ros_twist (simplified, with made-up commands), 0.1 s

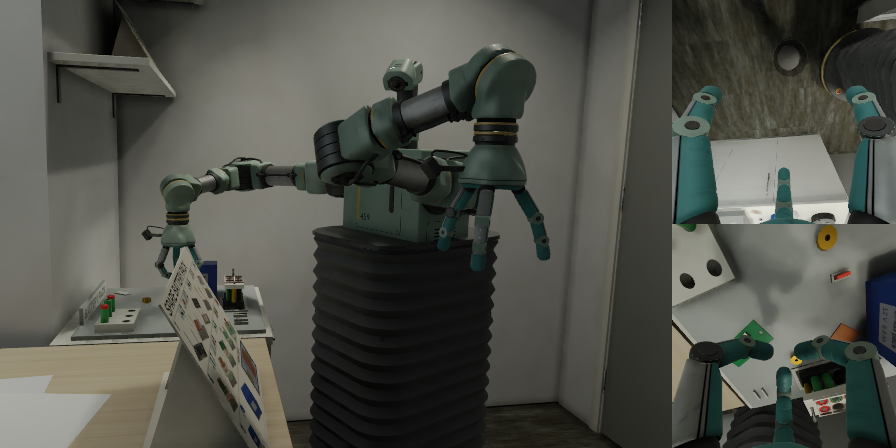R 415 -460 107, -1 0 -100, -97 -26 1, 26, tips 0 -21 132, 18 10 132, -18 11 133. L 331 500 334, 0 0 -100, 0 -100 0, 142, tips 0 82 147, 71 -41 147, -71 -41 147. Base. Camera 971 996 470, -59 -79 -13, -80 60 3

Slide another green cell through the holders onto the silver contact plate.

right_twist: {linear: {x: 0.261, y: -0.027, z: 0.007}, angular: {x: 0.01, y: 0.00, z: -0.34}}
right_gripper: {position: 0.027}
right_thumb: {thumb_x: 0.000, thumb_y: 0.000, thumb_z: 0.000}
right_index: {index_x: 0.000, index_y: 0.000, index_z: 0.000}
right_middle: {middle_x: 0.000, middle_y: 0.000, middle_z: 0.000}
left_twist: {linear: {x: 0.000, y: 0.000, z: 0.000}, angular: {x: 0.00, y: 0.00, z: 0.00}}
left_gripper: {position: 0.142}
left_thumb: {thumb_x: 0.000, thumb_y: 0.000, thumb_z: 0.000}
left_index: {index_x: 0.000, index_y: 0.000, index_z: 0.000}
left_middle: {middle_x: 0.000, middle_y: 0.000, middle_z: 0.000}
cmd_vel: {linear: {x: 0.000, y: 0.000}, angular: {z: 0.00}}
